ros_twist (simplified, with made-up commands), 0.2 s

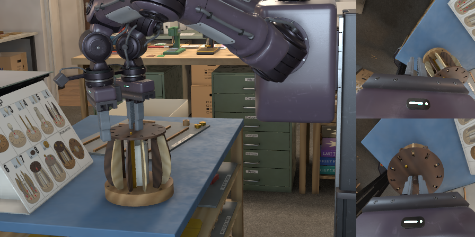R 455 15 193, 0 0 -100, 87 -50 0, 15. L 464 211 220, -2 -6 -100, 54 -84 4, 8. Base. Camera -27 1445 574, 24 -94 -24, -97 -24 -4

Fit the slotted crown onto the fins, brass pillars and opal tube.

right_twist: {linear: {x: 0.000, y: 0.000, z: -0.023}, angular: {x: 0.00, y: 0.00, z: 0.00}}
right_gripper: {position: 0.000}
left_twist: {linear: {x: 0.000, y: 0.000, z: 0.000}, angular: {x: 0.00, y: 0.00, z: 0.00}}
left_gripper: {position: 0.009}
cmd_vel: {linear: {x: 0.000, y: 0.000}, angular: {z: 0.00}}
